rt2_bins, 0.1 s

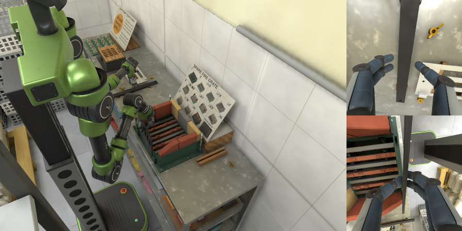R 336 -28 212, -10 3 -99, -100 1 10, 0, tips 0 -9 145, 12 8 147, -12 9 146. L 477 558 57, 1 -6 -100, 0 100 -6, 44, tips 0 31 145, 12 -30 146, -12 -30 146. Base. Camera 24 -911 1247, 34 62 -71, 88 -48 1

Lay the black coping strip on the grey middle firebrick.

0 128 128 124 128 128 128 254 128 128 128 128 128 128 128 128 128 128 128 128 128 128 128 165 128 128 128 128 128 128 128 128 128 128 128 128
